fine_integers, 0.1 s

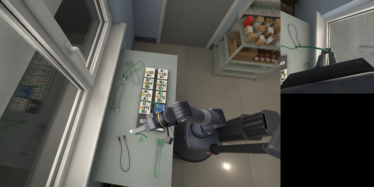R 588 167 1286, 76 36 -54, 46 29 84, 12. Base. Camera 559 245 1935, 5 -38 -93, -99 -13 -1
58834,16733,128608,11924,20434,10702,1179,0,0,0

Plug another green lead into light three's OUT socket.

58829,15992,124078,12530,21726,10048,0,-1,-5,1
